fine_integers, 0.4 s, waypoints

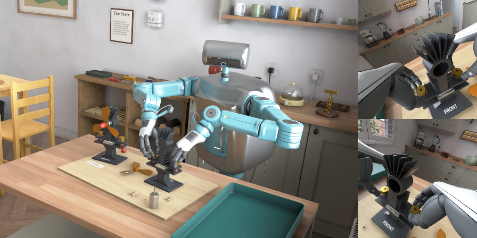R 559 126 128, -19 37 -91, 90 44 0, 24, tips 15 28 123, 21 65 124, 4 69 125. L 523 237 127, 12 -32 -94, -93 -36 0, 29, tips 15 -25 124, 22 -69 126, 4 -69 125. Base. Camera 1312 1338 707, -55 -78 -29, -83 56 7
55913,12622,12761,-14576,-23385,-3148,2367,1521,2828,12315,2066,6518,12427,380,6871,12515,52261,23658,12725,24021,-16435,4207,2883,1455,-2518,12386,2165,-6887,12558,369,-6915,12508,0,0,0

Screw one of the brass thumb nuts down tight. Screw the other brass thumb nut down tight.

55946,12595,12718,-14628,-23372,-3270,2267,1521,2428,12415,2066,6170,12514,384,6103,12516,52349,23577,12825,25982,-13744,4560,1701,1470,-2941,12412,2089,-5955,12568,370,-6200,12512,8,1,0
